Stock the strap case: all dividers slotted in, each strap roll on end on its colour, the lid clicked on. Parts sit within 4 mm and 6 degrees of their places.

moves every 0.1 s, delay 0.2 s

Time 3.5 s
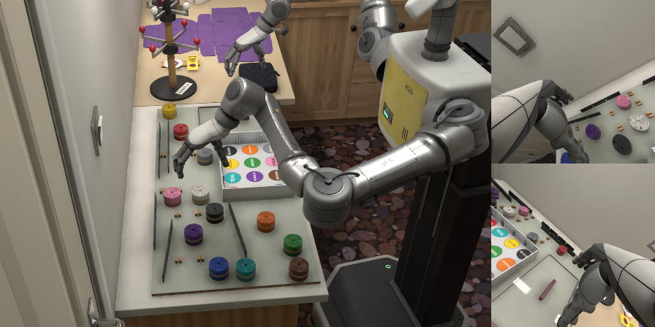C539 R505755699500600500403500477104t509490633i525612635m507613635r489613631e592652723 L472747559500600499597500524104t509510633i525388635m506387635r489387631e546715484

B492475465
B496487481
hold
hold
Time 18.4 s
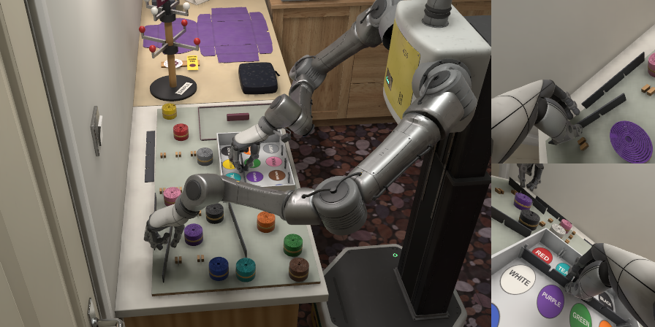C539 R499797614492600499401492486001t517542634i526560635m507559635r489546560e556763702 L449792526500600500600500499018t516467634i525432635m506432635r489456572e554724490

R501496501t500497500i500503500m500503500
R501488501t499493500i500507500m500506500r500499503
R500480501t499492500i500507500m500507500r500498506
R495475503r500497507
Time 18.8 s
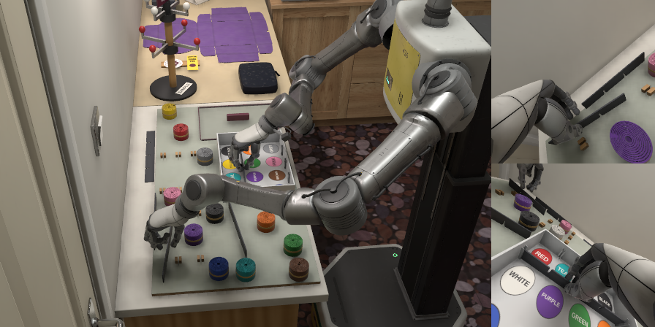C539 R500796614492600499401492486005t517540634i526562635m507562635r489546560e556763702 L449792526500600500600500499018t516467634i525432635m506432635r489456572e554724490

R487475507i499502500r500499506e485486502
R473480514500501499500r500500505e483481507
R459485521500501498500e483478510
R452492525500501498500r500500502e485479511
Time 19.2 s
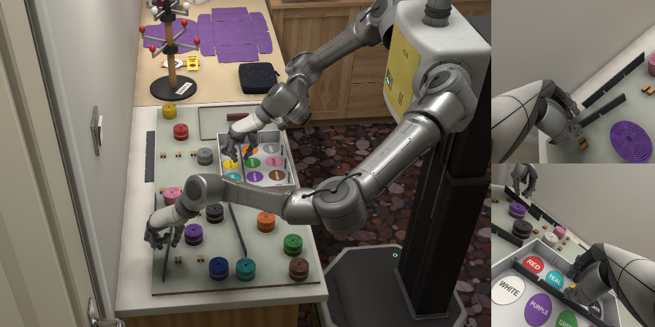C539 R496787616492600499401492486018t516534634i526568635m507568635r489543568e552760702 L449792526500600500600500499018t516467634i525432635m506432635r489456572e554724490

R450496526e486480509
R450499526500501499500e487481506
R451499526
R451498526500501499500
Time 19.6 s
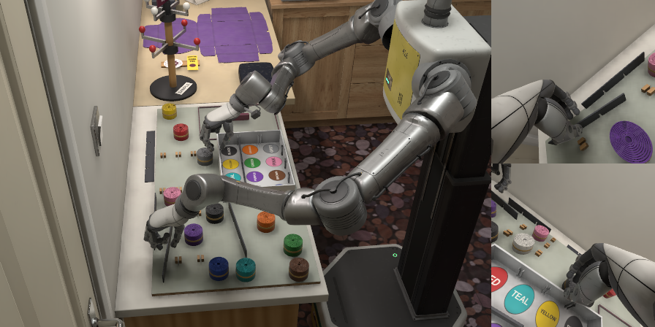C539 R476784625495600499401495488018t516533634i525568635m507568635r489544571e546751707 L448792526500600500600500499018t516467634i525432635m506432635r489456572e554725490

R451499526
R450499526501501500500
R450500526501501500500
R451500525500501499500e481481487
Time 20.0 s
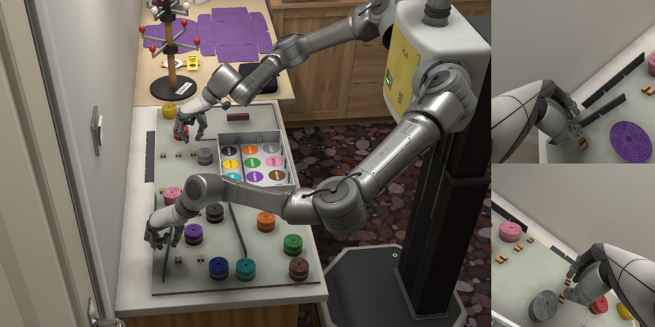C539 R455784636497600500401497489018t516533634i525568635m507568635r489544571e540744707 L449792526500600500600500499018t516467634i525432635m506432635r489456572e554724490

R452501525500501499500e480481484
R454505524
R459512522500501500500
R472518515
